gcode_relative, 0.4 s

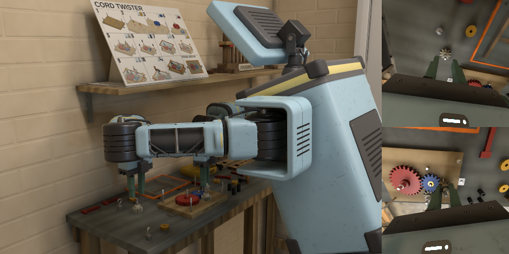R 426 -17 61, 0 0 -100, 28 -96 0, 18. L 537 212 68, 0 0 -100, 0 -100 0, 31. Base. Camera -363 1039 540, 61 -76 -21, -78 -63 -1

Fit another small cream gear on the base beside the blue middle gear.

T1 G91 G1 X-0.1 Y0.1 Z-4.4 A0.0 B0.0 C0.0 S0.0
